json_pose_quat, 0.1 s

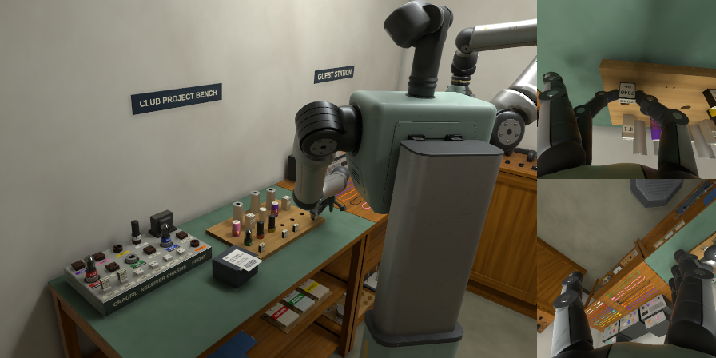R 416 -340 500, 0 0 -100, 0 100 0, 126, tips 0 -75 145, 23 74 147, 0 74 147, -23 74 147. L 648 50 46, 32 27 -91, -66 75 -1, 17, tips 0 19 143, 23 -93 137, 0 -15 145, -23 -93 138. Base. Camera -843 501 845, 91 -14 -38, -14 -99 4
{"right": {"position": [0.416, -0.340, 0.500], "rotation": [0.001, 0.000, -1.000, -0.001], "gripper": 0.126, "thumb": [0.000, -0.075, 0.145], "index": [0.023, 0.074, 0.147], "middle": [0.000, 0.074, 0.147], "ring": [-0.023, 0.074, 0.147]}, "left": {"position": [0.648, 0.050, 0.046], "rotation": [0.204, -0.345, 0.913, 0.072], "gripper": 0.017, "thumb": [0.000, 0.019, 0.143], "index": [0.023, -0.093, 0.137], "middle": [0.000, -0.015, 0.145], "ring": [-0.023, -0.093, 0.138]}, "base": [0.000, 0.000, 0.000]}

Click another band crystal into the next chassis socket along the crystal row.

{"right": {"rotation": [0.000, 0.000, -1.000, -0.001]}, "left": {"position": [0.647, 0.051, 0.052], "gripper": 0.002, "thumb": [0.000, -0.017, 0.121], "index": [0.023, -0.091, 0.139], "middle": [0.000, 0.033, 0.106], "ring": [-0.023, -0.091, 0.138]}}
